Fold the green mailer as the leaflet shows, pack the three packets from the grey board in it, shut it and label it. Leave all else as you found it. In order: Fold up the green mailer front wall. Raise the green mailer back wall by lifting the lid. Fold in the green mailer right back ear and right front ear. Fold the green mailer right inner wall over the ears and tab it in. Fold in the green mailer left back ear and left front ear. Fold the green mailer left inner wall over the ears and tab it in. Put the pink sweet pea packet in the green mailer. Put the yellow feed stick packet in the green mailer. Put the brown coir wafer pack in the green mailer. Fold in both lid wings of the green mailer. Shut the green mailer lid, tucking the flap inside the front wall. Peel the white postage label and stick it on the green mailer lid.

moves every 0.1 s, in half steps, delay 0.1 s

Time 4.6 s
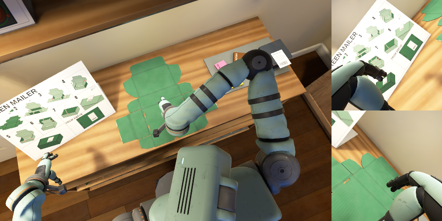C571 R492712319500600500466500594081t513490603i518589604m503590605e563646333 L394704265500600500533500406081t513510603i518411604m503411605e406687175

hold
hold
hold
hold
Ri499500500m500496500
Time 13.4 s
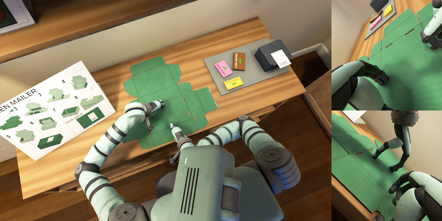C571 R502752308491597523466475591028t513512590i513567591m505537562e578734310 L481749334500600501433501426061t512498604i517424605m503424604e418717263

hold
R500500506 L499518498
R499500511503500501500 L499522498m500498501
R499500515t500499500 Lt501500501
R495502518 L497524499m500497502
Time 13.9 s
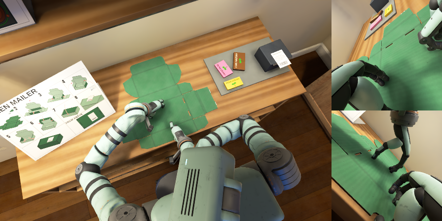C571 R502751309491597524467474591029t512511590i513567591m505537562e578732311 L482749334500600501433501426061t512498604i517424605m503425604e418717263

R495502518
R497504516t501501500 Lm501497502
Lm501496502
R498504513 L497524499i501499501
R498498513506500500500t501504499
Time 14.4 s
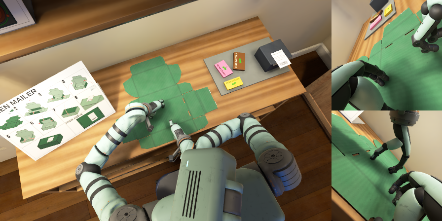C571 R502751310491597523466475591032t513507591i513567591m505537562e578731313 L482749334500600501433500425061t512498605i518423605m503425605e418717263

R497490511509500503500t501505499 Lt503500500
R495482512512500505500t500506498 Lt502500500i500498500m501497501
R495476512514500504500t500507498 Lt501494500i500503500m501501500
R497476509516500505500t500508497 Lt501487500i500508500m501504500
R497478509517502507500 Lt502484500i500510500m501506500
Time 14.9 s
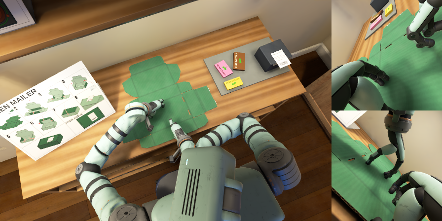C571 R501747312488593534467464587032t513508592i513567591m505537562e578731313 L482749334500600501433501425061t511497604i517423606m503424605e418717263

R497486509512502505500t500508496 Lt502486500i500509500m501505500
Rt500503498 Lt503490500i500507500m501502500
Rt500497501 Lt503493500i500505500
Lt502495500i500504500m500500501
Lt502496501i500503501
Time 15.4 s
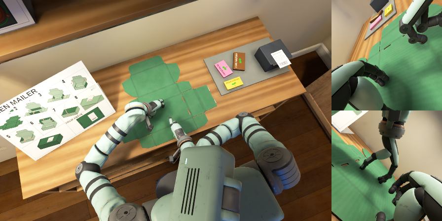C571 R501745313486591539468459585027t513513590i513567591m505537562e577731313 L482749334500600501433501426060t511497604i517424605m503426604e418717263

Lt502497501m500499501
Rt500499500 Lt502498501i500502500
hold
R499500503 Li501501500
Lt502499500
Lm500498501
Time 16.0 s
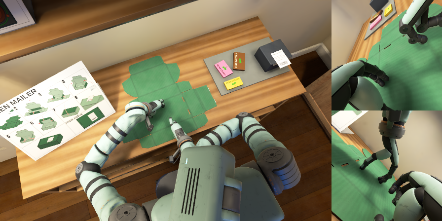C571 R501746313486591539468459585028t513511590i513567591m505537562e577731313 L482749334500600501433500426060t510497604i517424605m503426604e418717263

hold
hold
R503502497493498498500 Lt502500501
R506508492484496497500
R506514487481496494500
R508518487481498494500 Lt502500500
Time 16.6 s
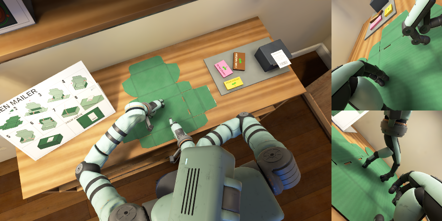C571 R501747311487594531466466588028t513511590i513567591m505537562e578732312 L482749334500600500433500426060t510497604i517424605m503426605e418717263

R506520492486498496500
R502520499
R498510507
R495502512
R493502517e497484516
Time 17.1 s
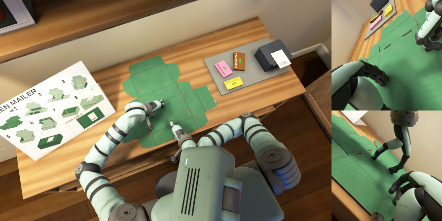C571 R502752310490597524464474590028t513511590i513567591m505537562e580731313 L482749334500600501433501426060t510497604i517423605m503425605e418717263

R493502517e497484516
R496502514e497490511
Re498494507
R497496511504502501500
R495488512507502502500t500504499
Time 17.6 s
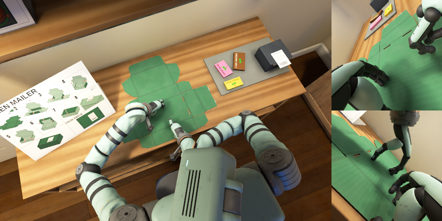C571 R501751312490597523464475590032t513508591i513567591m505537562e579730315 L482749334500600501433501425060t510497604i517423605m503425605e418717263

R495482512512500505500
R495476512515500506500t500507498
R495476512517500507500
R495478512519502506500t501508497
R495486510512502505500t501509496
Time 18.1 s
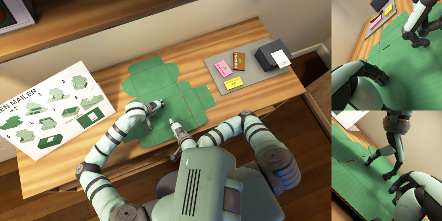C571 R501746313486593534465463586032t512507592i513567591m505537562e579729315 L482749334500600501433501425060t509496604i517423605m502424605e418717263

hold
Rt501509495
hold
Rt502506496
hold
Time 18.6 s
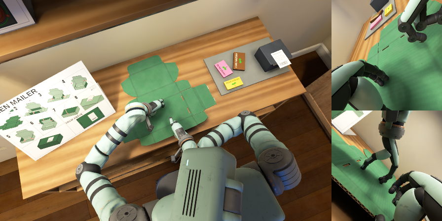C571 R501745313485592537465460585026t512513590i513567591m505537562e579730315 L482749334500600501433501425060t508496604i517423605m502424605e418717263

Rt502503498
Rt502502498
R494500513
R493494517505502503500t503501499e496486514
R490486522t503500499
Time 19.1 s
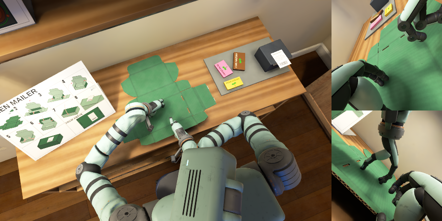C571 R501745313484592537465460585025t512514589i513567591m505537562e579729315 L482749334500600501434501425060t508496604i517423605m502424605e418717263

R486484530t503500499
R485484537497500499500t503500499
R488492546495500497500t503499499
R493500555495502497500t503499500e509460535
R503508560495502497500e521452539
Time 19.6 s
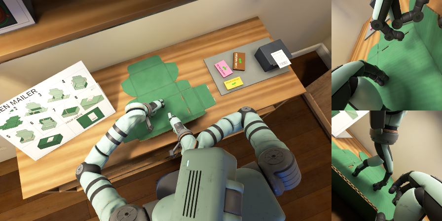C571 R499739320485592535465462586025t515515589i513567591m505537562e578723321 L482749334500600501433501426060t507495604i517423605m502423605e418717263

R514514563492500496500t499496500e533450538
R521518565492500494500t495494501e540452531
R522516560491500497500t493493501e538454526
R515512548488500495500t495497500e527462519
R508514537485500494500t495499499e517472513
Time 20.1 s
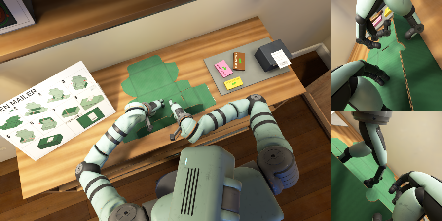C571 R502742334489596526464472589030t515509591i513567591m505537562e586711328 L482749334500600501433501426060t508496604i518424605m503424605e418717263

R501518529485500494500e509480508
R500516525488500495500t497501499e504486505
R502514518t497503499
R502512514499500498500
Rt496504498
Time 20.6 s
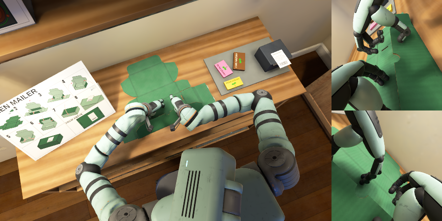C571 R503744338493599515463483592032t514507591i513567591m505537562e587708330 L482749334500600501433501426059t508495604i518423605m502423605e418717263

Rt496505498
Rt495506498
Rt495506498
hold
Rt496505498
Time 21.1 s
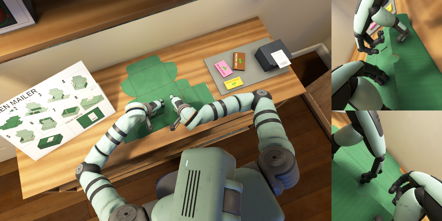C571 R503745338494599515463484592029t513510591i513567591m505537562e587708330 L482749334500600501433501425059t508494604i518423605m502422605e418717263

hold
hold
hold
R501504510503500501500
R506494498508500504500
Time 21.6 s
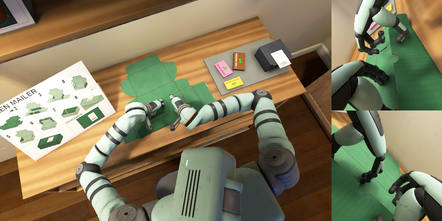C571 R503744338493598516464483591027t512512590i513567591m505537562e587708330 L482749334500600501433501425059t508494604i518423605m502422605e418717263

R511484482512500505500
R519476460512500505500
R523470442509500503500e502524487
R523478440t501499500e499526485
R519482450t502498501
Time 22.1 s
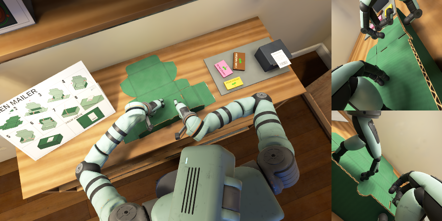C571 R508739327490597523464475590025t510515589i513567591m505537562e589714327 L482749334500600501433501426059t509495604i518424605m502423605e418717263

R518464477495500497500t503496501
R515446508490500495500
R508446537488502495500
R500458559486504496500
R492480587485508494500
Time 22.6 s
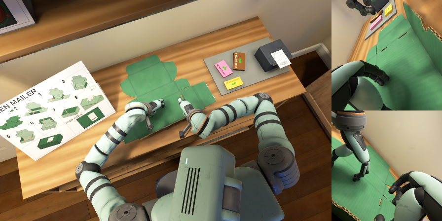C571 R511727334494599513465486593028t512511590i513567591m505537562e590709329 L482749334500600501433501426059t509495604i518424605m502423605e418717263

R485498610485512494500
R483506621486514496500
R481508624487512498500
R482508626486512496500
R482510626486514496500
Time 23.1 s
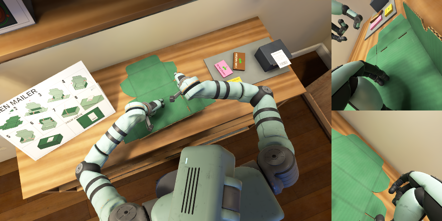C571 R506729367500600497477503597028t512511590i513567591m505537562e585703332 L482749334500600501433501426059t509495604i518424605m502423605e418717263

R478522621489512497500
R476538615489512497500
R476560600491512499500
R476574581496508499500
R480562555497506499500
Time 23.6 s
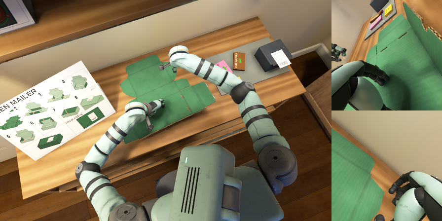C571 R500742393501599486486514598028t512511590i513567591m505537562e564699333 L482749334500600501433501426059t509495604i518424605m502423605e418717263

R488540533
R495520516
hold
R500502500
hold
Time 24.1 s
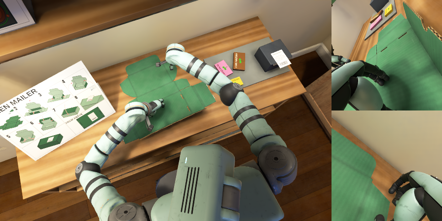C571 R498747397501599486488514598028t512511590i513567591m505537562e557698332 L482749334500600501433501426059t509495604i518424605m502423605e418717263

hold
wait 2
R501498497
hold
hold
R494506500
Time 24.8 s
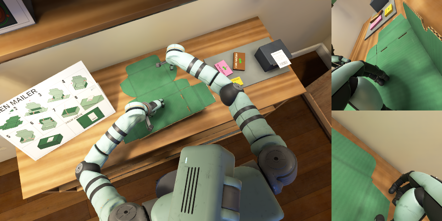C571 R498747397501599486488514598028t512511590i513567591m505537562e558698332 L482749334500600501433501426059t509495604i518424605m502423605e418717263

R488512502499496498500
R485514505499494498500
R483516506500494500500
R487516504500496500500
R490512503500496500500
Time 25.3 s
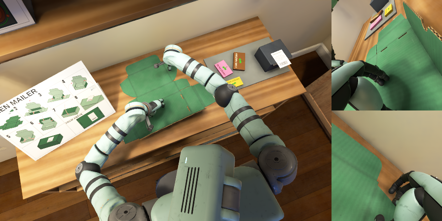C571 R495752399502599486484514598028t512511590i513567591m505537562e549696329 L482749334500600501433501426059t509495604i518423605m502423605e418717263

R496506495
R503502489
R508502485i500501501
R510502484
hold
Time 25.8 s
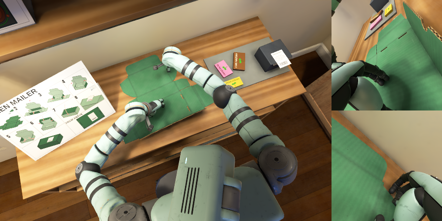C571 R494753397503599487482514597029t512511590i513569591m505537562e553698330 L482749334500600501433501426059t509495604i518423605m502423605e418717263

hold
R503498495496500499500i499497501
R504490494493500498500
R504484494493500498500
R503480495491500499500i500495500
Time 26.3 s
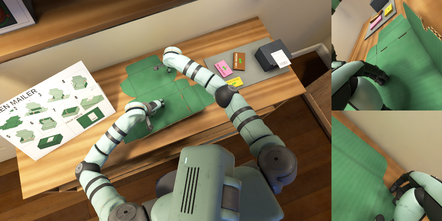C571 R495751396503599484482517597030t512511590i512571592m505537562e553698330 L482749334500600501433501426059t509495604i518423605m502423605e418717263

R503474495489502497500i500494500
R504470492487500498500i501493499
R505466490487500498500i501492499
R506464485484500497500i501491498
R505464484484500497500i501490498
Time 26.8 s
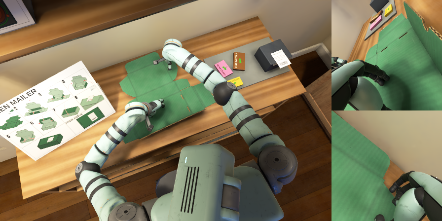C571 R496744395505596473483527595031t512511590i512573593m505537562e549691331 L482749334500600501433501426059t509495604i518424605m503424605e418717263

R506464481487500498500i501488498
R507466477487500498500i502486497
R508468474489500497500i502485497
R509470470489498497500i502483497
R508474468487498498500i502483497
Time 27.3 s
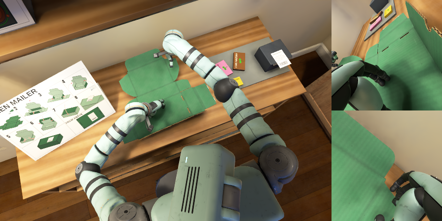C571 R498734391507593463485537591031t512511590i512574591m505537562e552689333 L482749334501600501433501426059t509497604i519426605m504426605e418717262

R507480468489498499500i502483497
R504486473491498499500i502485498e516502505
R500494494500500500500i500499501e508496504
R493502517511500501500i499508502
R486516534522498503500i498510502
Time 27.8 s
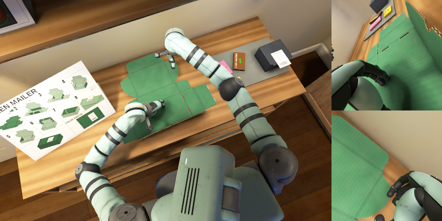C571 R499730386507591460484540590024t512511590i514558590m505537562e555689333 L482749334501600501433501426059t508496604i519425605m504425605e418717263

R481530544532500507500i499507501
R481544544532500507500
R483554537527500504500
R487560525520500502500
R494558515511500503500
